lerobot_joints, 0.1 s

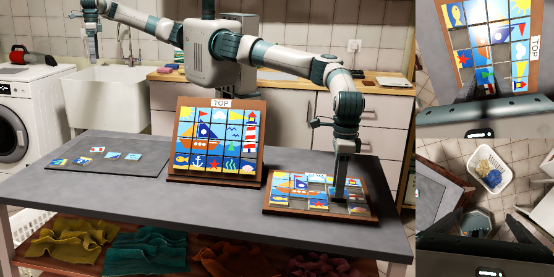R joints 116 53 -95 115 -69 97 -96, 508 -278 301, 0 0 -100, -36 -93 0, 128. L joints 105 110 -106 60 87 -86 -91, 155 927 58, -1 0 -100, -67 -74 1, 51. Torso joints 671. Base. Camera 1040 1654 610, -48 -81 -35, -86 51 0
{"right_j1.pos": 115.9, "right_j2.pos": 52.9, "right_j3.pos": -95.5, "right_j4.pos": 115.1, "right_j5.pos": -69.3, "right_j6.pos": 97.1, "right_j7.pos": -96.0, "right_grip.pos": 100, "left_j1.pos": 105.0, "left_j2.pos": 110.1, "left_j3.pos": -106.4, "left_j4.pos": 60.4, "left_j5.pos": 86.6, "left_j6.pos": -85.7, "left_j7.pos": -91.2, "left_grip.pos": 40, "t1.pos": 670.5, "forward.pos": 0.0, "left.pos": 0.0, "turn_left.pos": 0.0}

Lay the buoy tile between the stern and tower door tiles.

{"right_j1.pos": 115.9, "right_j2.pos": 52.9, "right_j3.pos": -95.5, "right_j4.pos": 115.1, "right_j5.pos": -69.3, "right_j6.pos": 97.1, "right_j7.pos": -96.0, "right_grip.pos": 100, "left_j1.pos": 105.4, "left_j2.pos": 110.3, "left_j3.pos": -108.2, "left_j4.pos": 60.6, "left_j5.pos": 87.1, "left_j6.pos": -84.4, "left_j7.pos": -91.1, "left_grip.pos": 35, "t1.pos": 670.5, "forward.pos": 0.0, "left.pos": 0.0, "turn_left.pos": 0.0}
